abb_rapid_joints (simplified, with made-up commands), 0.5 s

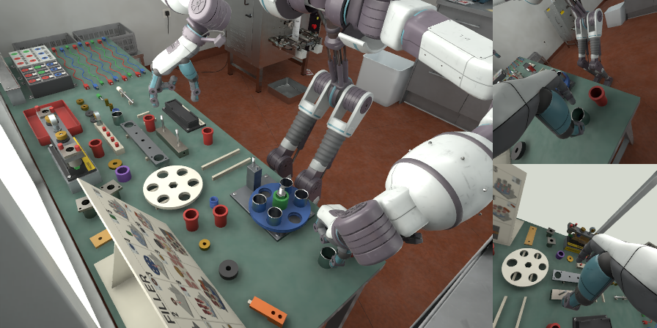R joints 132 29 -104 118 66 -90 110, 660 -1 225, 0 -1 -100, 94 -34 0, 61, tips 21 3 153, 21 113 154, 9 55 92. L joints 113 74 -105 84 126 -89 -115, 575 541 55, 0 0 -100, 49 87 0, 30, tips 22 -23 153, 22 -93 155, 9 -54 93. Torso joints 468. Base. Camera 1019 753 710, -48 -57 -67, -78 62 3
T_ROB_R: MoveAbsJ [131.7,28.7,-104.4,118.4,65.7,-90.2,110.1], v10, fine, tool0;
T_ROB_R: g_MoveTo 60.7;
T_ROB_R: Set_thumb [21.5,2.9,153.2];
T_ROB_R: Set_index [21.4,113.2,154.5];
T_ROB_R: Set_middle [8.7,54.7,92.4];
T_ROB_L: MoveAbsJ [113.4,74.4,-105.3,83.8,125.8,-88.8,-115.4], v10, fine, tool0;
T_ROB_L: g_MoveTo 30.4;
T_ROB_L: Set_thumb [21.9,-22.5,153.0];
T_ROB_L: Set_index [21.9,-92.6,154.9];
T_ROB_L: Set_middle [9.0,-53.9,92.5];
Set_torso [467.9];
Set_base [0.0,0.0,0.0];

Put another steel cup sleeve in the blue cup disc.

T_ROB_R: g_MoveTo 60.4;
T_ROB_R: Set_thumb [21.6,2.8,153.2];
T_ROB_R: Set_index [21.4,113.5,154.5];
T_ROB_R: Set_middle [8.7,54.3,91.8];
T_ROB_L: MoveAbsJ [112.0,74.1,-105.2,83.4,125.7,-87.7,-116.1], v30, fine, tool0;
T_ROB_L: g_MoveTo 30.8;
T_ROB_L: Set_thumb [22.0,-22.6,153.0];
T_ROB_L: Set_index [21.8,-92.7,154.9];
T_ROB_L: Set_middle [9.0,-54.0,92.7];
